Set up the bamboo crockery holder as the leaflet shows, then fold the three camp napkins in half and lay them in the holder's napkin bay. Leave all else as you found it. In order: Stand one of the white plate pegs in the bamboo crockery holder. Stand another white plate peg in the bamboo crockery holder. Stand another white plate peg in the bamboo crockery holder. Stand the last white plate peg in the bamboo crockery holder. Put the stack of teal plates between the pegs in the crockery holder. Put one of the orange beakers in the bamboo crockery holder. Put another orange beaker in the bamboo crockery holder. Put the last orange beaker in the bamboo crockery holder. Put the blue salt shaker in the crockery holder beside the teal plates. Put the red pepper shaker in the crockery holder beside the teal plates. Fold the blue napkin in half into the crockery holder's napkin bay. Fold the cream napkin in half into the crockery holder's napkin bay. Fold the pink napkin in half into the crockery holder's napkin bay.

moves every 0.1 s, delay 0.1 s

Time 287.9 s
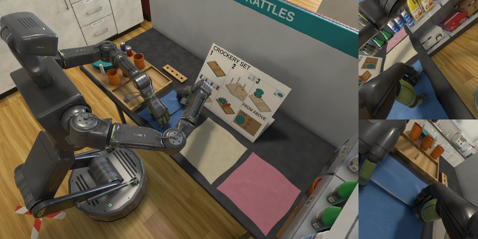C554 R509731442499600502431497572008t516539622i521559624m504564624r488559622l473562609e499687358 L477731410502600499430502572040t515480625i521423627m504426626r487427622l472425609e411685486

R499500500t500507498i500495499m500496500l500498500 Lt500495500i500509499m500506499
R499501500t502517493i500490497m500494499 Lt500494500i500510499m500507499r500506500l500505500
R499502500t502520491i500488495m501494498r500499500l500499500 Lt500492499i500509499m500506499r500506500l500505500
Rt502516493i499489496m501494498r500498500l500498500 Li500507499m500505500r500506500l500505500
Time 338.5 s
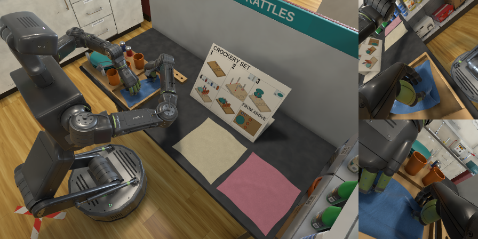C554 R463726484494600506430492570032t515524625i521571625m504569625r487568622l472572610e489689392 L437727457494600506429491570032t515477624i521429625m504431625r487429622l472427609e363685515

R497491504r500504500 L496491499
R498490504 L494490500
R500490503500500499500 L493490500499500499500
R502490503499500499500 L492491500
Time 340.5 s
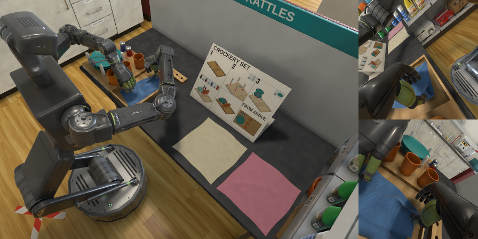C554 R465722487500600500429500571041t515519625i521575625m504575625r487576622l473578610e488684398 L430723458498600502430497571041t515481624i521425626m504425625r487424622l472423609e354683516

R502508499498500497500 L499508501
R502509498 L499508500499500500500
R501509498 L500508499
R501508498 L500508499
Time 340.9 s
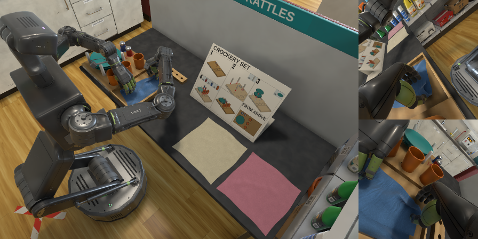C554 R465726487503600498429503571041t515519625i521575625m504575625r487576622l473578610e487685398 L430727458498600501430498571041t515481624i521425626m504425625r487424622l472423609e352685516

R500506499 L500506499
R500504499 L500504499
R499503499 L500503499
hold
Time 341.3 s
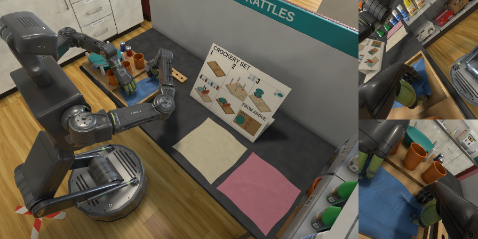C554 R466729487503600498429503571041t515519625i521575625m504575625r487576622l473578610e487687398 L430729459498600501430498571041t515481624i521425626m504425625r487424622l472423609e352686516

hold
hold
R500499499t500506500i500495500m500495500r500495500l500497500 L500497499t500494500i500505500m500505500r500506500l500505500
R500498499 L500496499
Rt500506500m500495500r500494500 Li500505500m500505500r500506500l500505500
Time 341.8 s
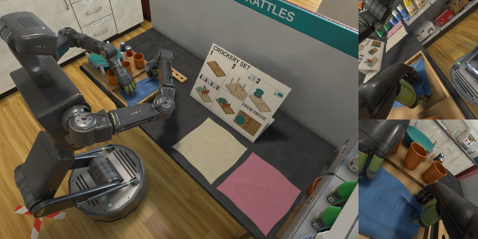C554 R465729487503600498429503571034t515523625i521571625m504571625r487572622l472575610e486687398 L430729459498600501430498571034t515477624i521429626m504428625r487429622l472426609e352686516

R499498499t500505500i500495500m500495500r500494500l500497500 L499498499t500496500i500506500m500505500r500506500l500505500
R499498500t500504500i500495500m500495500r500494500l500496500 Lt500496500i500505500m500505500r500506500l500505500
R499499500t500504500i500495500m500495500r500494500 L499499500i500506500m500505500r500506500l500505500
R499499500t500505500i500495500m500495500r500494500l500496500 Lt500496500i500506500m500505500r500506500l501506500
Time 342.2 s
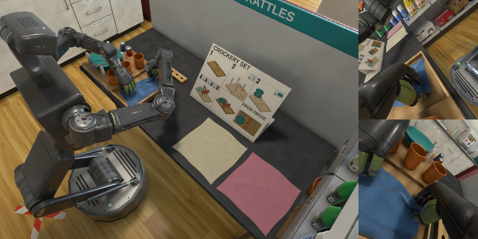C554 R465728487503600498429503571023t515528625i521566625m504566625r487565622l472572610e486687399 L430728459498600501430498571024t515473624i521435626m504434625r487436622l472432609e351686516

R498499500i500495500m500495500r500494500l500495500 Lt500496500i500506500m500505500r500506500l501506500
Rt500504500i500495500m500495500r500494500l500495500 L499499499t500496500i500506500m500505500r500506500l500506500
R499499500t500505500i500495500m500495500r500494500l500494500 Lt500496500i500506500m500505500r500506499l500505500
R499499500t500505500i500495500m500495500r500494500l500494500 L499499500t500496500i500506500m500505500r500506499l500505500
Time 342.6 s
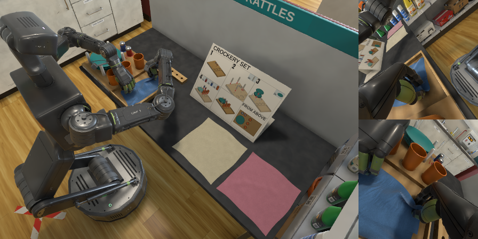C554 R465728488503600498429503571012t515533625i521560626m504560625r487558622l472566610e486687399 L430728459498600501430498571013t515469624i521442626m504440625r487443622l472439609e351686516

R499499500t500505500i500494500m500495500r500494500l500494500 Lt500495500i500506500m500505500r500506500l500506500
R499499500t500505500i500494500m500495500r500494500l500494499 L499499500t500495500i500507499m500505500r500505500l500506500
R499499500t500505500i500494500m500495500r500494500l500493499 Lt500495500i500507499m500505500r500505500l500506500
Rt500506500i500493499m500494500r500495499l500494500 Lt500495500i500506499m500505500r500505500l500506500
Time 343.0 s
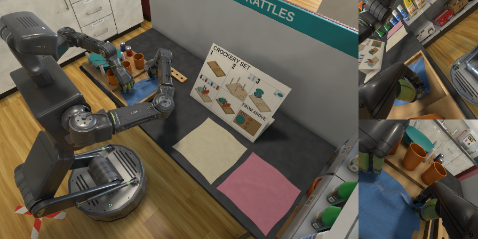C554 R464728488503600498429503571003t515537625i521555627m504554626r487550622l472558609e486687400 L429728460498600501430498571001t515464625i521450625m504446626r487450622l472447610e350686516

Rt500508499i500492498m500494499l501495500 Lt500494500m500506500
Rt500509499i500492498m500493499l501495500 Lt500493500m500506500
Rt500509497i499494498m500497498l501495500 Lt500494499i499503499m500502499
Rt501513496i498491497m501496498l500496500 Lt501489497i499505498m500503498
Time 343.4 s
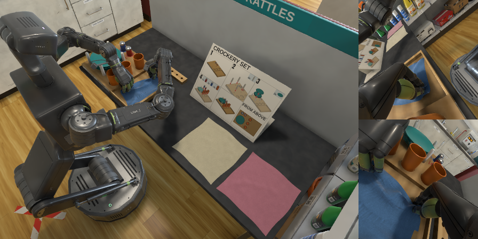C554 R464728488503600498429503571000t515538626i522553627m503551627r487547621l473551609e486686400 L429728459498600501430498571000t515463626i522451625m504451626r487453622l472451609e350686516

Rt501516494i498489496m501495497 Lt501484495i499508497m501504498
hold
Lt501485495
Lm500504498
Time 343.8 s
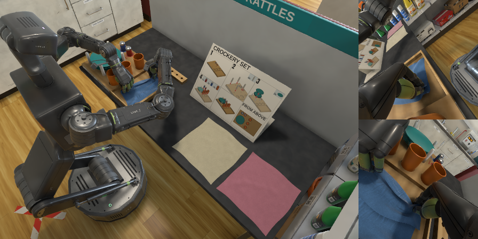C554 R464728488503600498429503571000t514539625i521552626m504551626r487547621l472549609e486686400 L429728459498600501430498571000t515461626i522451625m504451626r487453622l472451609e350686516

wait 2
R500498498 L500498499
R500496498 L501496498
R501494498 L501493497
R501492498 L501491497
R501489497 L502489496
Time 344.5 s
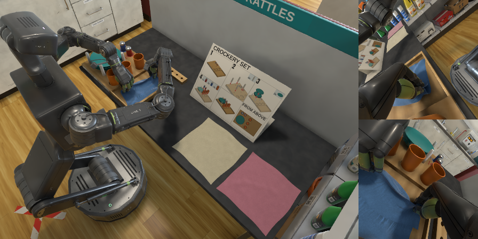C554 R465726488503600498429503571000t514540625i521552626m504551626r487547621l472549609e486686399 L430726459498600501430498571000t515461625i522451625m504451626r487453622l472451609e351685516

R502487496e504490499 L503488495
R503487495e504491498 L504488494
R503488495 L504489494500500499500
R503489494500500501500 L504489495
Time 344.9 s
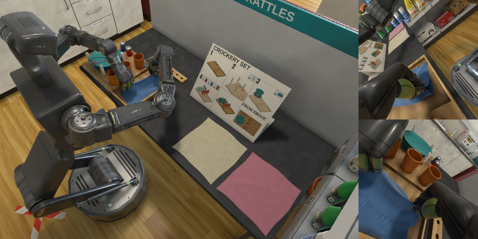C554 R466722487503600498429503571000t514540625i521552626m504551626r487547621l472549609e488683398 L431722457499600501430499571000t515461625i522451625m504451626r487453622l472451609e354683516

R504489494 L504489494
R504489494501500501500 L505489493
R504489494501500502500 L506490493500499499500
R505490493 L506490493
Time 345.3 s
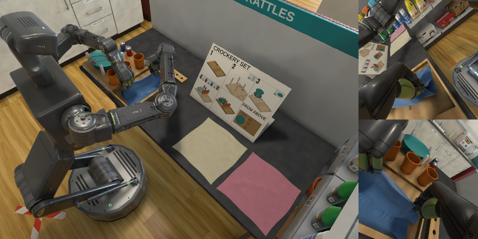C554 R468717485501600499429501571000t514540625i521552626m504551626r487547621l472549609e489681396 L434717455499600500429499571000t515461625i522451625m504451626r487453622l472451609e358682516

R505490493 L505491492500500499500
R505491493 L506492492
R506492493 L506492491
R506493492 L507493491
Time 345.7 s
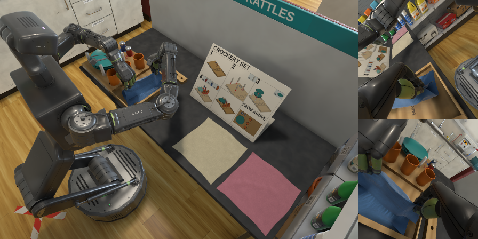C554 R470714482500600499429501571000t514540625i521552626m504551626r487547621l472549609e491680394 L436714452500600500429500571000t515461625i522451625m504451626r487453622l472451609e363681516

R505493492 L507494491
R505494493 L506495492
R504495494 L505496493
R503496496 L504497495
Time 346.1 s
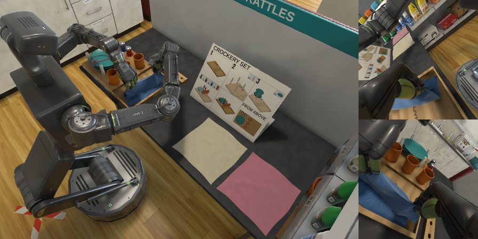C554 R472712480500600499429501571000t514540625i521552626m504551626r487547621l472549609e492680392 L439712449500600500429500571000t515461625i522451625m504451626r487453622l472451609e367680515

R502497497 L502497496
hold
hold
L500499499
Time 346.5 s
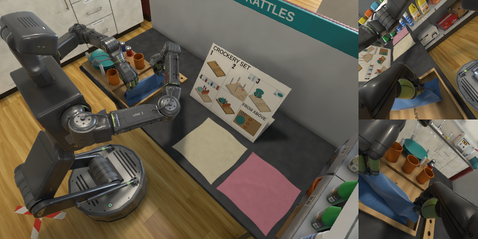C554 R473711479500600499429501571000t514540625i521552626m504551626r487547621l472549609e492679391 L440712448500600500429500571000t515461625i522451625m504451626r487453622l472451609e369680515

hold
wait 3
R499498498501500500500 L499499498
L500498497
R500497497 L501497495
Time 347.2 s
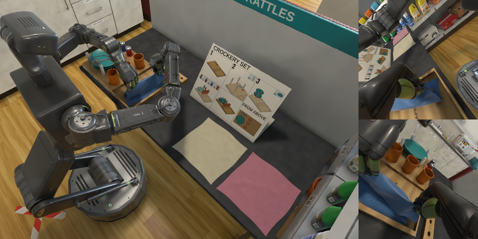C554 R473711479500600500429500571000t514540625i521552626m504551626r487547621l472549609e493679391 L440711448500600500429500571000t515461625i522451625m504451626r487453622l472451609e369680515

R499497496 L502496494
R499497496501499501500 L502496492499500500500
R499498495 L503496490
R499499495 L503497490
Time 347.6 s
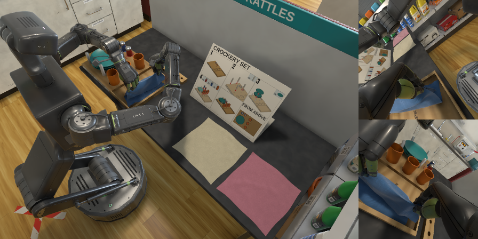C554 R473710477500600501429499570000t514540625i521552626m504551626r487547621l472549609e493680389 L441710445500600499429501571000t515461625i522451625m504451626r487453622l472451609e372680514

R498500495 L503498490
R499501495 L503499490
R499502495 L503500490
R499503495 L503501490e509497497
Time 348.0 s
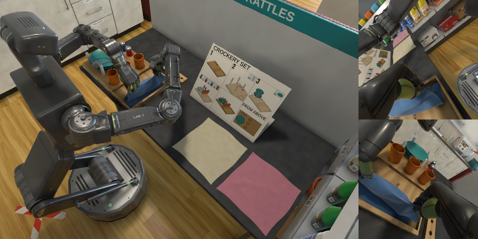C554 R473711475499600501429499570000t514540625i521552626m504551626r487547621l472549609e494681388 L443710441500600499429500571000t515461625i522451625m504451626r487453622l472451609e377680512

R499504495 L503503491
R499504496 L502504494
R499504498 L500505497
R499504500 L499504499
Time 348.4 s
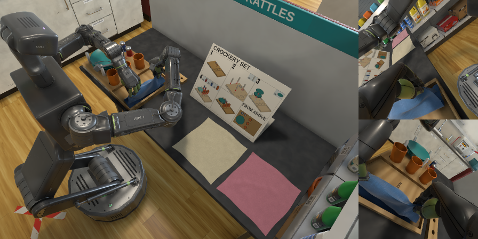C554 R473713474499600501429499570000t514540625i521552626m504551626r487547621l472549609e494682386 L444712438500600499429500571000t515461625i522451625m504451626r487453622l472451609e379680512

R499503500 L499503499
hold
hold
hold
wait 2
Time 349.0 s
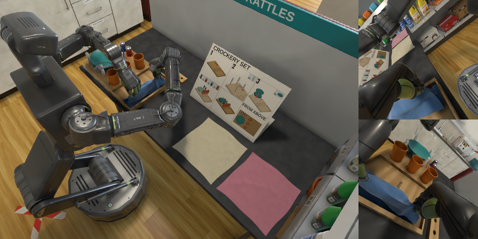C554 R473714474499600501429499570000t514540625i521552626m504551626r487547621l472549609e494682386 L444713438500600499429501571000t515461625i522451625m504451626r487453622l472451609e379680512

L500499500500500499500
L500499500499500498500
L499499499497500497500
R499498499500501499500 L499499499496500496500
L500499499495500495500
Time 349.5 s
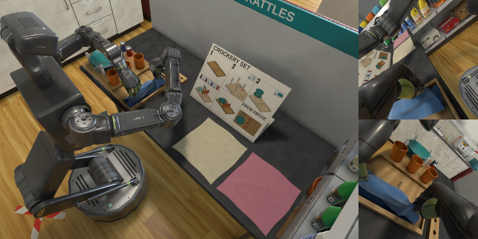C554 R473714474500600500429500571000t514540625i521552626m504551626r487547621l472549609e494682386 L444713438504600496429506571000t515461625i522451625m504451626r487453622l472451609e376682512

L500498499495500495500
L499499498494500494500
L499500499494500494500
R499501499499500499500 L499502499495500495500
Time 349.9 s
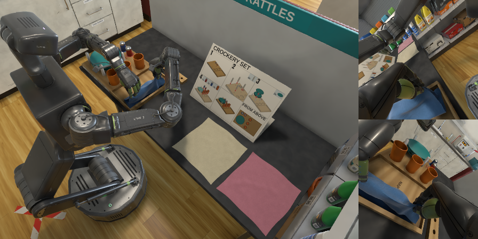C554 R473714474500600501429500571000t514540625i521552626m504551626r487547621l472549609e494682386 L445713437513598487430518570000t515461625i522451625m504451626r487453622l472451609e370686513

R499502499498500498500 L499503500496500495500
R498504500498500498500e500494504 L499505500497500496500
R497505501498500498500e499496505 L498506501497500498500
R497505501498500498500 L497507502
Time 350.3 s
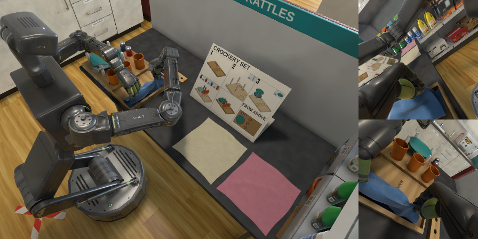C554 R472716474503600498429503571000t514540625i521552626m504551626r487547621l472549609e494681387 L445714437518597483432525569000t515461625i522451625m504451626r487453622l472451609e367689513

R497505502498500498500 L496506503500500500500
R498504502498500498500 L496505504
R498503502 L495505504
R498503501500500499500 L496504503
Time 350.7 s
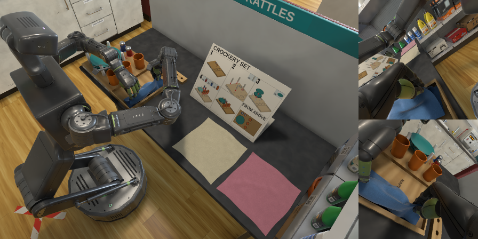C554 R471718475505600495430507571000t514540625i521552626m504551626r487547621l472549609e493681389 L443717439518597482432525568000t515461625i522451625m504451626r487453622l472451609e363691513

R497502501500500499500 L497503502501500501500
R498501501 L498502501
R499501500499500499500 L498501501
hold
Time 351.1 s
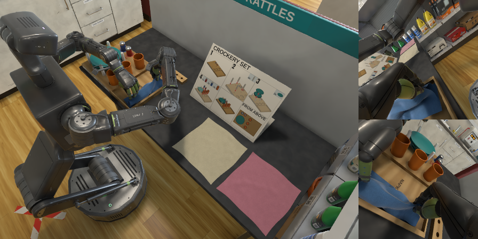C554 R471720476507600494430509571000t514540625i521552626m504551626r487547621l472549609e492681390 L442719441517597483431524569000t515461625i522451625m504451626r487453622l472451609e361691514

R499499499500500500500
hold
hold
R500496499 L500497499
R501494498 L500494499
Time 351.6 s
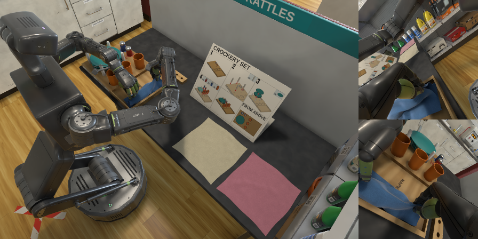C554 R471720476506600494430509571000t514540625i521552626m504551626r487547621l472549609e492681390 L442719441517597483431524569000t515461625i522451625m504451626r487453622l472451609e361691514

R502491498 L501491498501500501500
R503488497 L502489498502500502500
R504485496499500500500 L503487497502500502500
R504484495499500499500 L503485496502500502500
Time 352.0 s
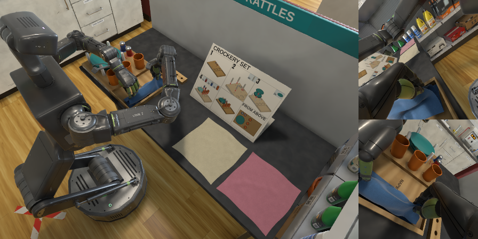C554 R472716476507600494430509571000t514540625i521552626m504551626r487547621l472549609e493680390 L443716440516598485431522569000t515461625i522451625m504451626r487453622l472451609e363689514

R506484494 L505485495502500502500
R508486492499500499500 L507487494502500502500
R511490490 L510490491
R512492489499500499500 L511492490
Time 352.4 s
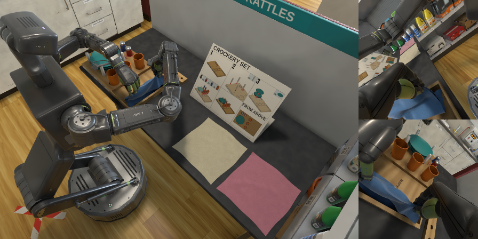C554 R474710473508599493430511570000t514540625i521552626m504551626r487547621l472549609e494676389 L445710439513598487430518570000t515461625i522451625m504451626r487453622l472451609e370685513

R512495488 L512495489
R512497488499499499500 L512497489
R513499488 L512499488
R512499488499500499500 L512499488
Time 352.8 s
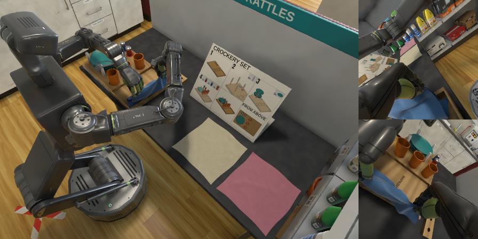C554 R481708468509599491430513570000t514540625i521552626m504551626r487547621l472549609e496675385 L451708434512598487430518570000t515461625i522451625m504451626r487453622l472451609e379684510

R512500488499500499500 L512500488
R512501488499500499500 L512501489499499499500
R512502488499500499500e503498491 L512502489499500498500
R512503488499500499500e503498491 L511503489498500498500
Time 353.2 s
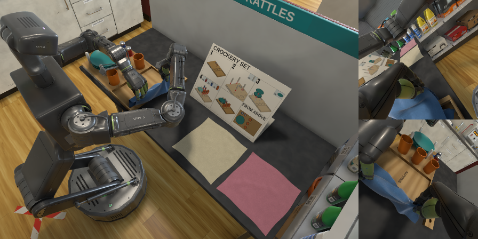C554 R487709463510599490430514570000t514540625i521552626m504551626r487547621l472549609e497675380 L456709429513598487430519569000t515461625i522451625m504451626r487453622l472451609e385685507

R512503489499500499500e502500491 L511503489498500497500
R511505488499500499500e502502492 L511504489
R510506489499500499500e502502492 L511505489498500498500
R510508490499500499500 L510507490498500498500
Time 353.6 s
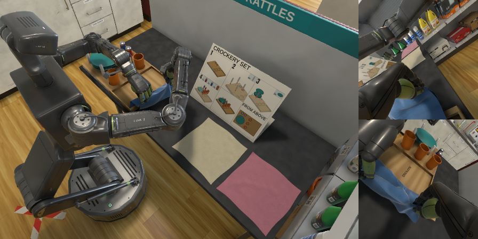C554 R492711458512599489430516570000t514540625i521552626m504551626r487547621l472549609e498676376 L462711425516598485431522569000t515461625i522451625m504451626r487453622l472451609e390688504

R507510493 L506510493
R503513496 L503512497
R498514500500500501500 L498514501501500501500
R495513504501500501500 L494514505503500502500
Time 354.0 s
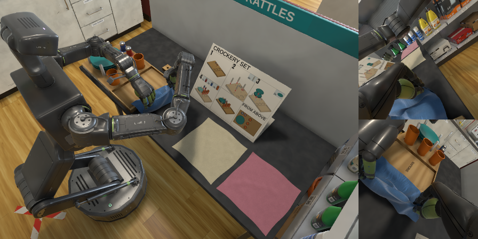C554 R495717456512599488430517569000t514540625i521552626m504551626r487547621l472549609e499678374 L465716422517597483431524569000t515461625i522451625m504451626r487453622l472451609e390691502

R493511506502500502500 L491512508504500503500
R492509506503500502500 L490510509504500504500
R492507507504500503500 L490509509505500505500e498493504
R492507507504500503500 L490508508506500506500
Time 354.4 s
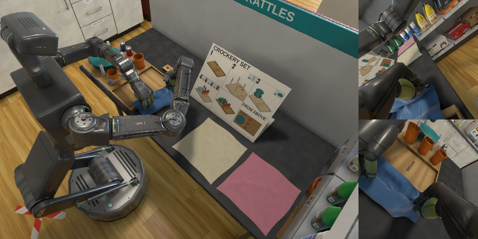C554 R492721458509599491430512570000t514540625i521552626m504551626r487547621l472549609e498682375 L461721426512599489430516570000t515461625i522451625m504451626r487453622l472451609e389690504

R493506506504500503500 L491507508505500505500
R494504505504500503500 L492506507504500505500
R495503503503500503500 L494504505504500504500
R496502502 L496502503503500502500
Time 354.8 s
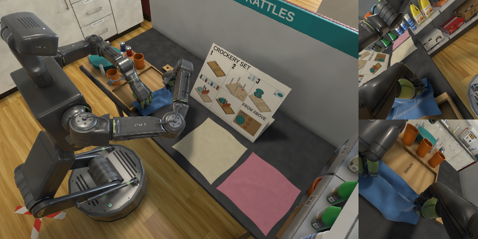C554 R490724461504600497429505570000t514540625i521552626m504551626r487547621l472549609e497685375 L458725429504600496429506571000t515461625i522451625m504451626r487453622l472451609e389688505

R498500501
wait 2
L499499500
hold
R498499500
L498500501
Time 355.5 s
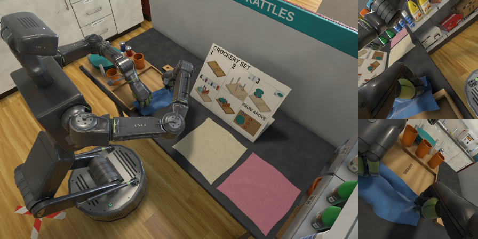C554 R489725462503600498429504570000t514540625i521552626m504551626r487547621l472549609e497685375 L457725430503600498429504571000t515461625i522451625m504451626r487453622l472451609e389688505

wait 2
R499499500
hold
R499499500500500501500t502511497i500494498m500498499r500503501l499503501 Lt501490496i498504498m500500499r500497500l499498500
R499498499501500501500t501496500i500508501m500511500r499512502l497511502 L499498500501500501500t501504499i499490502m500489500r499486502l498489502
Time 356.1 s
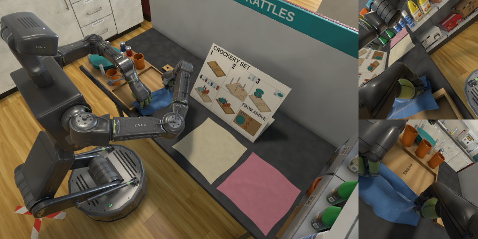C554 R489725462503600498429504570000t514540625i521552626m504551626r487547621l472549609e497685375 L457726430503600498429504571000t515461625i522451625m504451626r487453622l472451609e388688505

R499498499502500501500t501479500i500520501m500520500r499529502l497526501 L499498499501500502500t500520500i501474502m500473501r499470502l499472501
R499498498502500502500t501474499i499527500m500523499r500527501l501525500 L500498499502500502500t501525500i500470501m500471501r500471500l501470499
R499498497502500502500t500477499i499519499m500515499r501517499l503522498 L500497499503500502500t500521499i499477498m500480499
R499497497503500503500t500489499i500512498m500512499r501508498l503510499 L500496499503500503500i499488498m500491499r501492498
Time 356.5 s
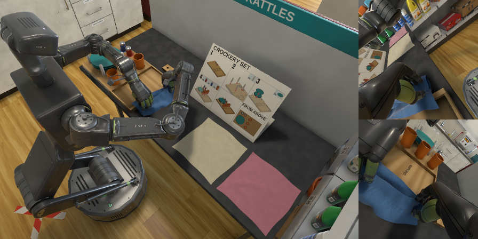C554 R489725461500600500429500570037t515520625i521573627m504572626r486575623l471574611e497686373 L457725430500600500429500571038t515479625i522427627m504425627r486425623l471423610e391686504

R499497497504500504500r501505498l501506499 L500497499503499503500m500497499r501497499
R499497496504501504500 L500497499504499504500l501499500
R499497496504501504500r500502500 L501496499505500504500
R499496496505500504500 L501496499505500505500
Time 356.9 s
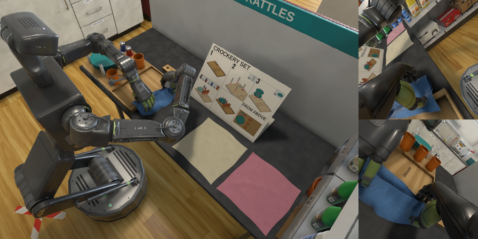C554 R489724460495600505430492571052t515513624i521581625m504580625r488581621l472582609e497688370 L457724430495600505429492570052t515487624i521420626m504420625r487420622l472417609e395683502

R499497496505500504500 L501497499504500505500
R499498496505500505500 L500497499504500504500
R499497497504500505500 L500497499505500504500
R499498497504500504500 L500497499505500504500
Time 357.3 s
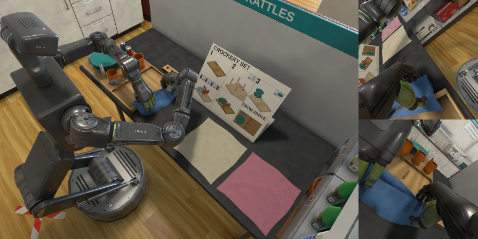C554 R489723459487598513431482570052t515513624i521581625m504580625r487581622l472583609e497691366 L458723430488599512430483569053t515487624i521420626m504420625r488420622l473417609e400680499

R499498497505500504500 L501497498505500504500
R499498497505500505500 L500498499505500505500
R498498497504500504500e499503494 L500498499504500504500
R499498497504500503500 L500498499503500503500
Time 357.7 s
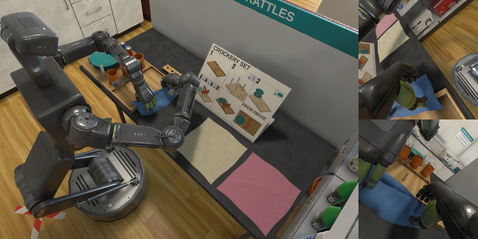C554 R488722458481596519432473568052t515513624i521581625m504580625r487581622l472583609e496693363 L458722430481596519431473568053t515487624i521420626m504420625r488420622l473417609e404677496

R498499498503500503500 L500498500503500503500
R498499498503500503500 L500498500503500503500
R499498498502500502500 L499498499502500502500
R499499499501500501500 L499498499502500501500
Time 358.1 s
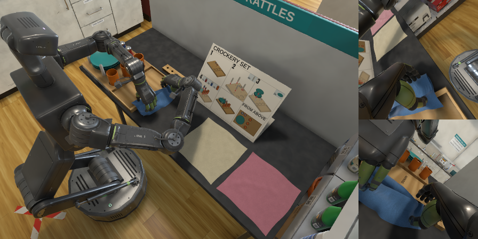C554 R488722457477594524433467567052t515513624i521581625m504580625r487581622l472583609e496695361 L458722430476594523433467566053t515487624i521420626m504420625r488420622l473417609e407675494

R499499500501500501500
R498499500
hold
hold
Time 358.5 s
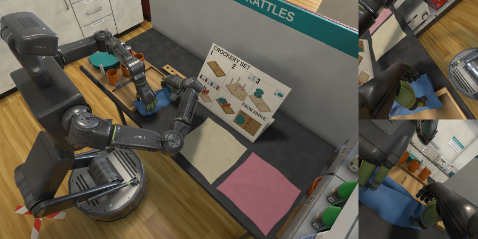C554 R488722457475594525434465566052t515513624i521581625m504580625r487581622l472583609e496695361 L458722429476594524433466566053t515487624i521420626m504420625r488420622l473417609e407675493

hold
R498499499 L499500500
R498500498 L499501500
R497501496 L499502500
R496501495 L499503500
R495502494 L500504500500501500500
